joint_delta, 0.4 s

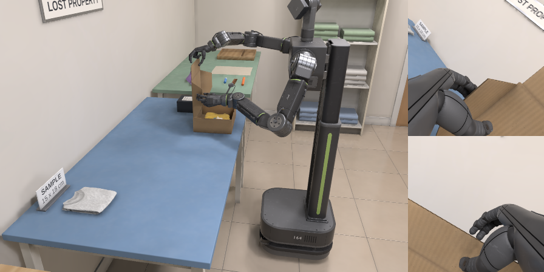R joints 94 28 -84 94 46 -62 78, 644 -10 357, 32 28 -90, 94 2 34, 35, tips 13 15 104, 20 63 105, 5 63 105, -9 34 56, -18 33 50. L joints 16 36 -38 116 141 47 -17, 578 151 223, 79 -61 0, -61 -79 0, 35, tips 13 -16 105, 19 -64 105, 5 -63 105, -8 -34 56, -18 -33 50. Torso joints 755. Base. Camera 227 1909 821, 17 -89 -42, -98 -19 -1

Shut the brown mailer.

R498503500503498501501489t500506500i500494500m500494500l500499499 L500500500500500500500499t499501500i500501499m500500500r500500499l500500500 B500500500
